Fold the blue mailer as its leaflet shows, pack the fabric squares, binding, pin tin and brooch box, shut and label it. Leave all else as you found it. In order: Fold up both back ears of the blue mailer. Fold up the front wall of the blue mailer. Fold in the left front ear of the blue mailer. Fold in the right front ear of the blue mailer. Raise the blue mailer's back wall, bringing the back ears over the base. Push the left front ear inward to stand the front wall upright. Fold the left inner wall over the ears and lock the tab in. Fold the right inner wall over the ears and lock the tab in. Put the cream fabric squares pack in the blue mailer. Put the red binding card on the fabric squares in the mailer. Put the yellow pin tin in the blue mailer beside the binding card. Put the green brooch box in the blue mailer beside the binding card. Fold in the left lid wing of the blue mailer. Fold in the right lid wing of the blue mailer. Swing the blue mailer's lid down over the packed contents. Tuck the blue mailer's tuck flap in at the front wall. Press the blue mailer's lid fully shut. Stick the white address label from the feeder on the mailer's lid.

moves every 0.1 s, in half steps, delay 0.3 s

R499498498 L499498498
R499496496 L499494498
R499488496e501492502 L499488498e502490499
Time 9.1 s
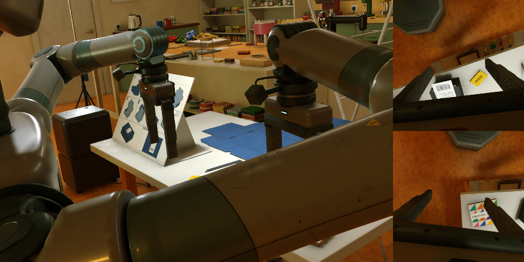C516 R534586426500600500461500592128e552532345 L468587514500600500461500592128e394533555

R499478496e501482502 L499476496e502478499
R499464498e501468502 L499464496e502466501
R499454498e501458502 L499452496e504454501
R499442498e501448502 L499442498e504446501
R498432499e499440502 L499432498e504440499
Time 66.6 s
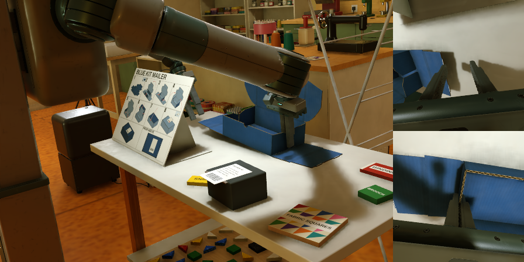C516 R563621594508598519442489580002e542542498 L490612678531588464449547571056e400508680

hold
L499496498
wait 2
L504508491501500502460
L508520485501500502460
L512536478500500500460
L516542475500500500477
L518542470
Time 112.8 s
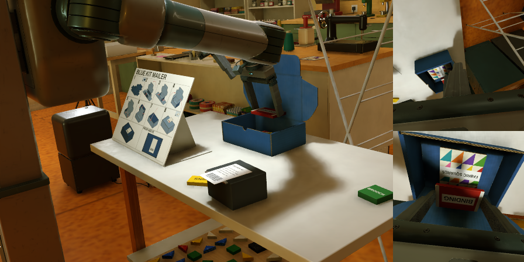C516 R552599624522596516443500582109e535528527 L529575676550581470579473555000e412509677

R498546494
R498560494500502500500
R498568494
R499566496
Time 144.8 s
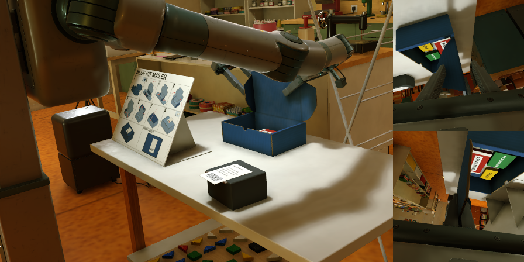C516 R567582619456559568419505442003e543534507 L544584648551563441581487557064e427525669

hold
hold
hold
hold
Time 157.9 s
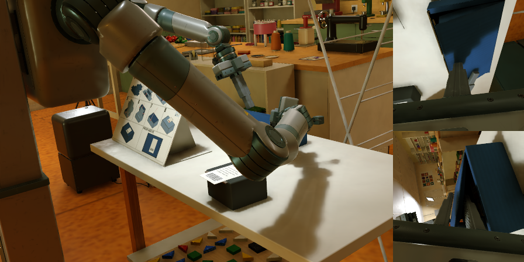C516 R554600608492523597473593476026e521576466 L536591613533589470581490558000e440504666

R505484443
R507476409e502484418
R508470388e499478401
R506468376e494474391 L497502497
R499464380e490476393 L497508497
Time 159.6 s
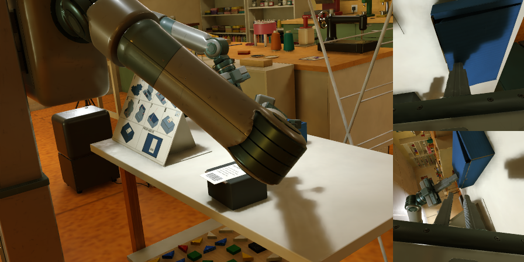C516 R527588565493526596463589474026e518556417 L534601611533589470581490558000e440509665

R446502405496502509500
R452504412496502509500
R455504415496502509500e421478433 L498504501
R460506416498502509500e420476437 L498502501
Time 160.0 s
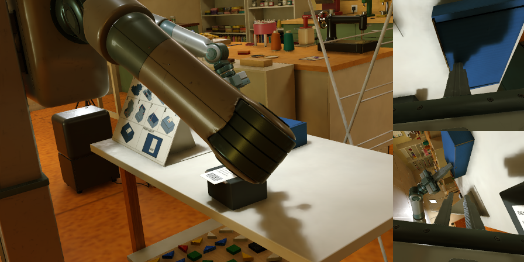C516 R516589546493527596456585472026e510547400 L534605611533589470581490558000e440511665

R460506418498502507500e417476440 L498494501
R460508418498502507500e413476442 L498484501
R460506418498502507500 L498472501
R459508414498502507500 L500462506
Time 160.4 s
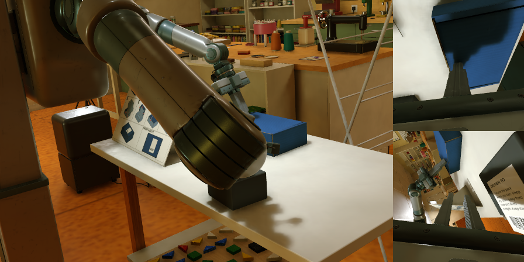C516 R509589532493529595451582471026e497543389 L534605611533589470581490558000e441511665

R457508408e378486451 L504458513
R458512402e353498458 L509460524502500501500
R463522392e323518471 L523464554505500503500
R472532387e312536491 L539468585508500506500
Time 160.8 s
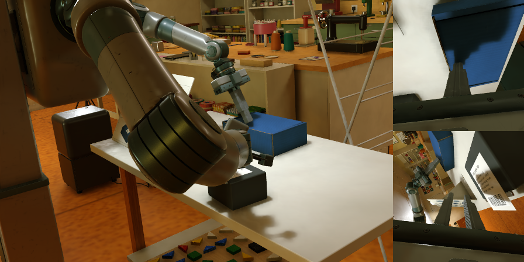C516 R503591519493530595447580471026e483539380 L534602611533589470581490558000e440509665

R492544398e337556513 L550472611510500507500
R509550423e380570530 L555476620510498507500
R516544454499500502500e426566533 L549480607508498506500
R512530478e458552528 L539486585507498504500
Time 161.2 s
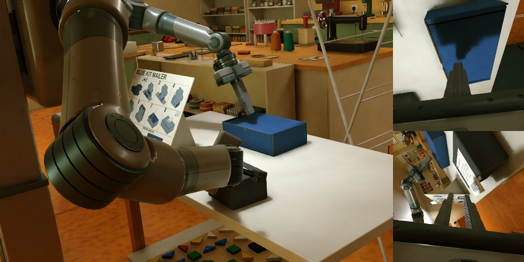C516 R497593503493530595447579471026e457540375 L537596618532591472581490558000e441506665

R506514492 L523490554
hold
hold
hold
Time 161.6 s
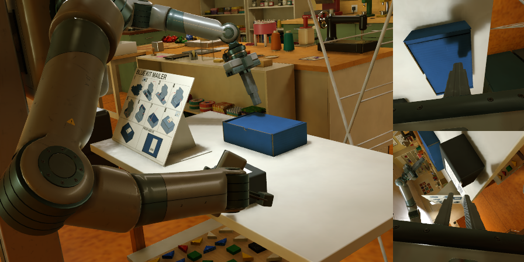C516 R499600493493530595446579471026e442550379 L546593635528593476581490558000e446506662

hold
hold
hold
hold
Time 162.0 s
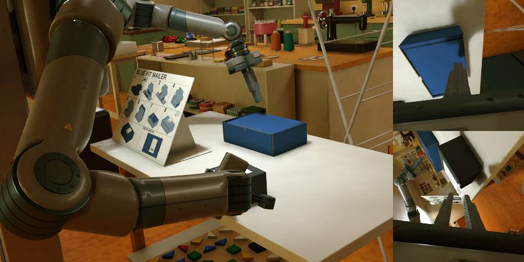C516 R499601493493530595446579471026e441551380 L547593638528593478581490558000e447506661

R497500503 L499498502
hold
hold
L496500501501500502500
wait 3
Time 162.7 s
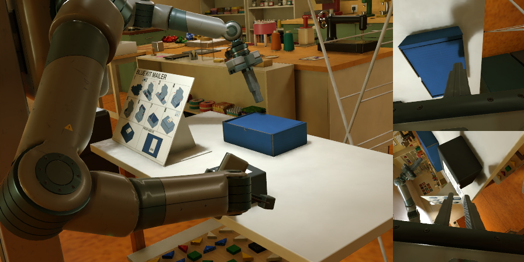C516 R499601493493530595446579471026e441551380 L547593639528593478581490558000e447506661

R496500509499500498518e496512507
R495502520e492524515
R492504531e488538524
R492508538
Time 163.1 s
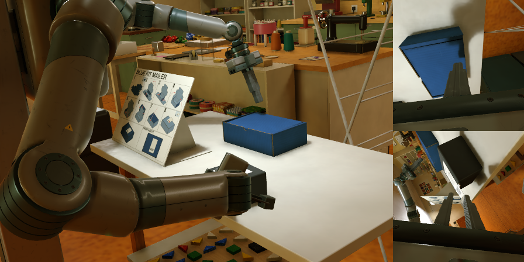C516 R499601493493530595446579471026e441551380 L547593639527594478581490558000e447506661

R494510543500502500500
R494512545
R495510541
R495506535
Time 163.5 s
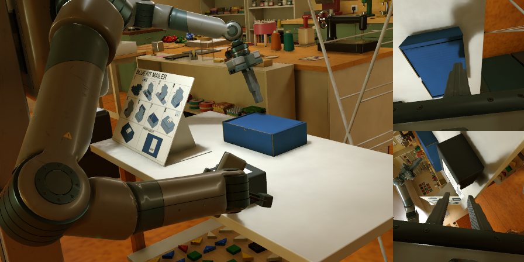C516 R498602497493531595446579471044e439556383 L547593639527594478581490558000e447506661

R496496524
R496486514
R497480505
R498478501
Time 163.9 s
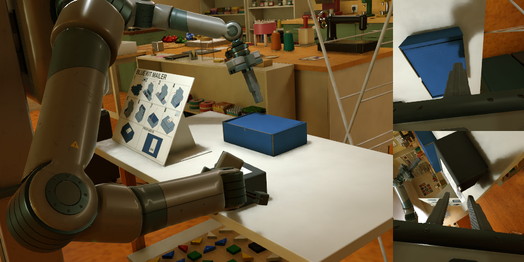C516 R498604504494531595446579471044e440560386 L547593639527594478581490558000e447506661

hold
hold
hold
hold
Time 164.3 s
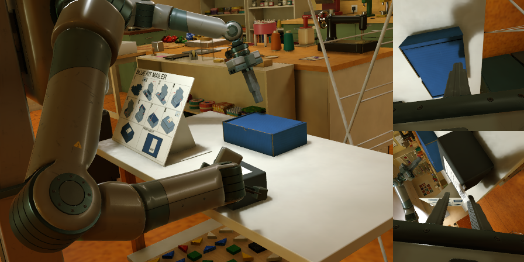C516 R498602506494531595446579471044e441560386 L547593639527594478581490558000e447506661

R496498501500500500460
R496498501500500500460
R498498501500500500468
hold
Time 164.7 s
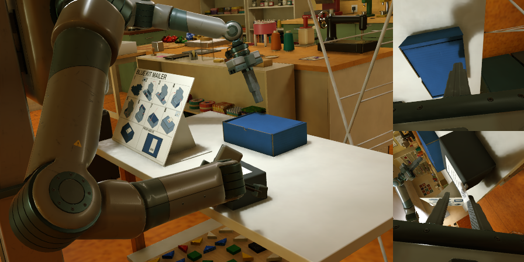C516 R498601505494531595446579471044e442559385 L547593639527594478581490558000e447506661

hold
R501494502
R501490502
R502480501
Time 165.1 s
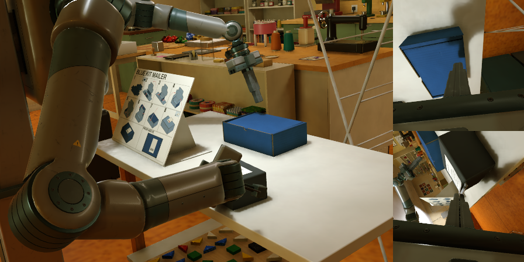C516 R497601505493531595446579471000e442559385 L547593639527594478581490558000e447506661

R503468503e516486489
R504452505e523478485
R508438506e532472481 L498496499
R511430509e538470481
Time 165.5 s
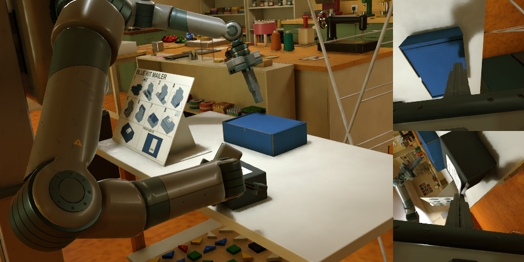C516 R498600506494531595446579471000e442559385 L547593639527594478581490558000e447506661

R514428513
R513438511 L498498501
R509452510
R504470505
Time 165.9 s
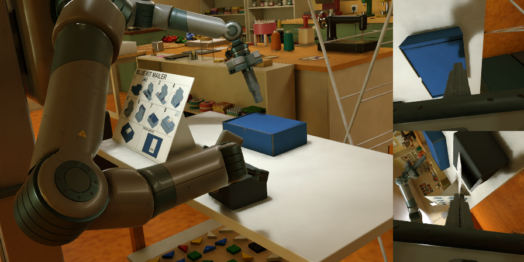C516 R499591506494531595446579471000e446555382 L547593639527594478581490558000e447506661

hold
R499492502502500499500
R498496501
hold
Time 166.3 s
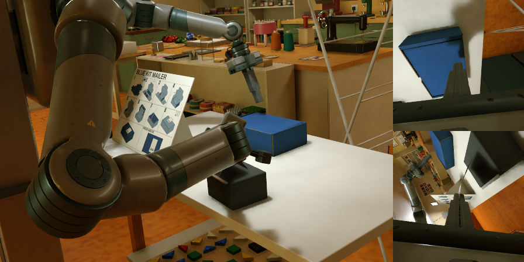C516 R501583508494531595446579471000e451551380 L547593639527594478581490558000e447506661

hold
R511492524
R524486549
R540480582
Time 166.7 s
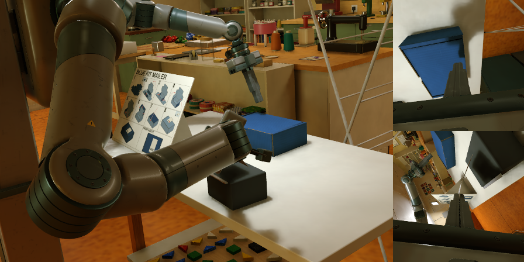C516 R501583508494530595446579471000e450552380 L547593639527594478581490558000e447506661

R552476602499498498500
R555476615
R557476619501498496500e630560584
R556478623503496495500e614574603
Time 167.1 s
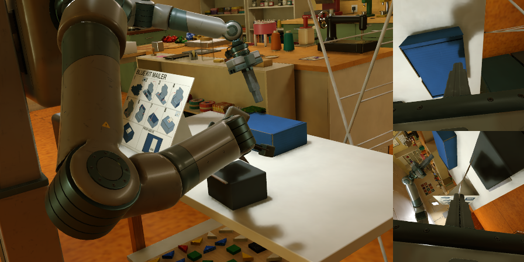C516 R505581514494530595446579471000e459554382 L547593639527594478581490558000e447506661

R554482626503496495500e600582619
R555484630503496495500e595580631
R554488632502494493500e587576638
R554490632502494493500
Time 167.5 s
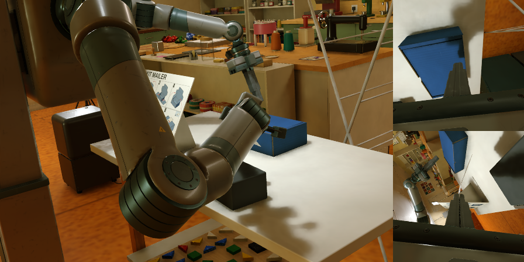C516 R514578532493530595447580471000e479562393 L547593639527594478581490558000e447506661

R553490635502494493500
R550492633503494495500
R550494633503496495500
R550498633502496493500
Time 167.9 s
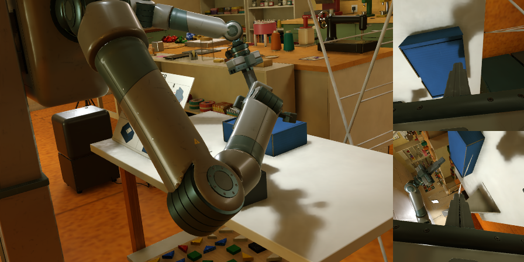C516 R523576553490528595451582471000e493574413 L547593639527594478581490558000e447505661

R550502633502496493500
R550508633502494493500
R550516631503494495500e536512643
R546528626503496495500
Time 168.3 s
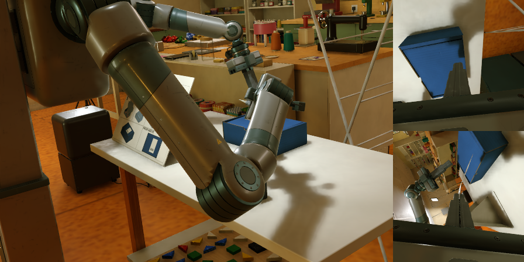C516 R532576574488527596454584471000e504581435 L547593639527594478581490558000e447505661

R540540618503496495500
R529552594
R517558568
R503560534501500498500
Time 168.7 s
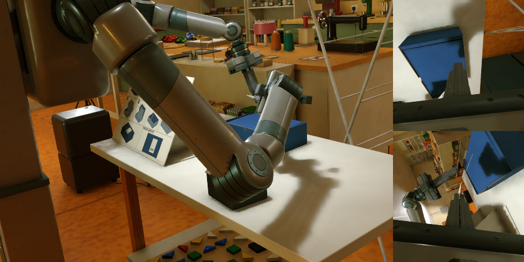C516 R540578594486526596457585471000e511583457 L547593639527594478581490558000e447505661

R492560508
R484558494
R482556488
R485548490
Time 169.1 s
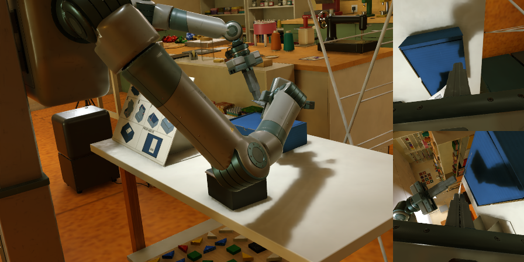C516 R544586607484525596459586471000e511584471 L547593639527594478581490558000e447505661

R489542491
R494530493
R497518497
R498510499
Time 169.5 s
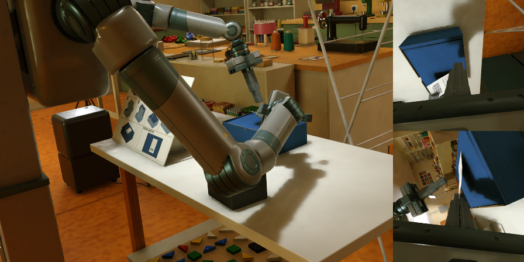C516 R542596606485525596460587471000e507587470 L547593639527594478581490558000e447505661

hold
hold
hold
hold
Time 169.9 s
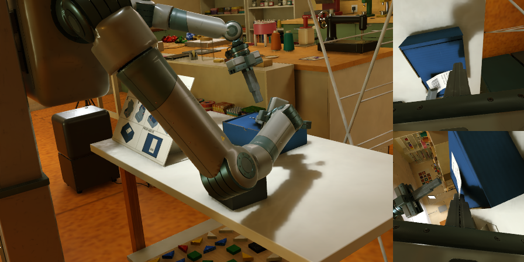C516 R542600606485525596460587471000e505588470 L547593639527594478581490558000e447505661

hold
hold
R499496496
hold
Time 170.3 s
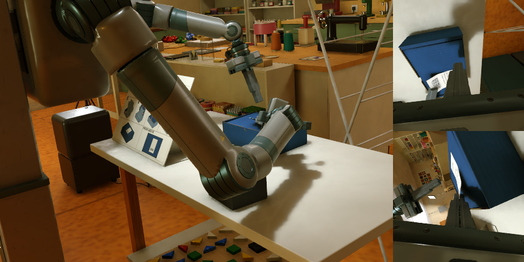C516 R542600606485525596459587471000e505588470 L547593639527594478581490558000e447505661

hold
hold
L509500474
L520502453
L533506426
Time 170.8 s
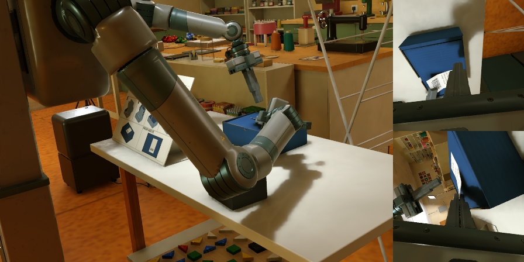C516 R542600606485525596459587471000e505588470 L547593639527594478581490558000e447505661

L540508414e554506456
L541514411
L536522421
L525536443499500498500
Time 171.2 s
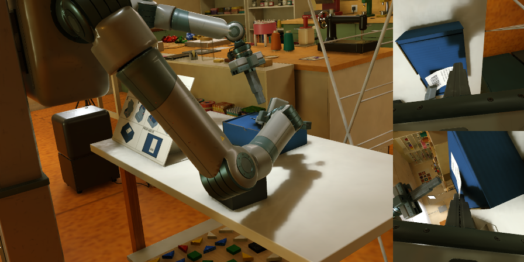C516 R542600606485525596460587471000e505588470 L550593634527594478581490558000e450506659

L514548467
L504550484
L498544494
L499532496
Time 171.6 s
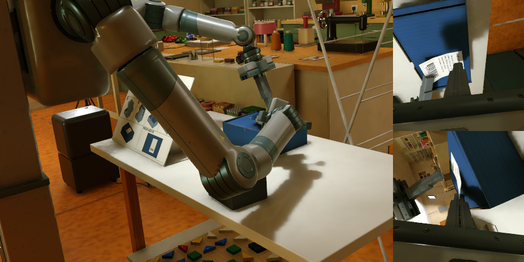C516 R542600606485525596459587471000e505588470 L556597621527594478581490558000e457508652

L498522499
L498514499
hold
hold
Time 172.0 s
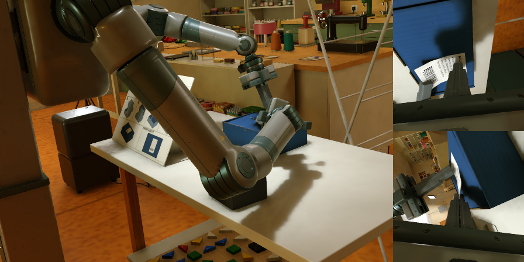C516 R542600606485525596460587471000e505588470 L557604619528593477581490558000e459513650

R498496499500500500514
R498494499
R495488497
R490486494
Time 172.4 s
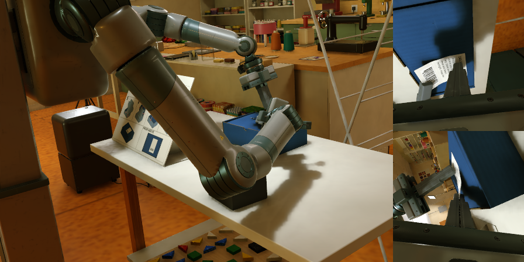C516 R542600606485525596460587471000e505588470 L557604619528593477581490558000e459513650

R480480487
R471474477 L498514499
R472466468
R481456462
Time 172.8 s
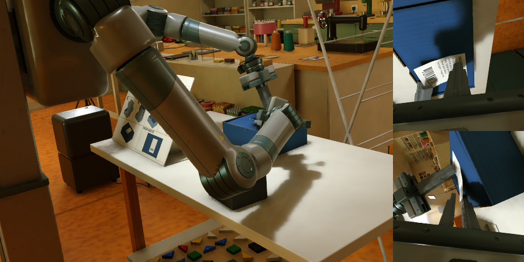C516 R541599605485525596460587471014e505588469 L557604619528593478581490558000e459513650

R505448453 L498510499
R531440441 L495502497
R552434433 L490488494e499486504
R561434431 L482476486
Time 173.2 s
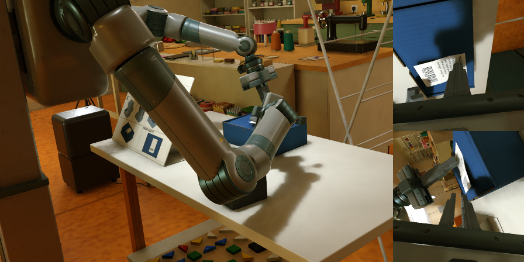C516 R537594601485525596460587471014e504588464 L557604619528593478581490558000e459513650

R550444442 L466474474
R536458457 L453478466
R518474476 L454496469
L467512480
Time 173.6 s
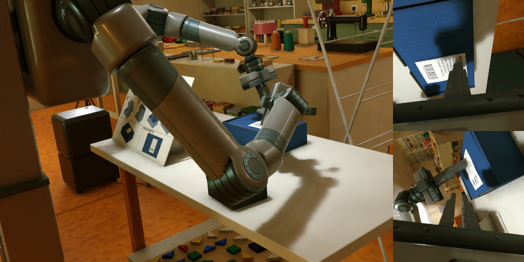C516 R544585591485525596460587471014e509584456 L556604619528593478581490558000e458512651

R503496497 L480524489
L490528494500500500500
hold
L496506499
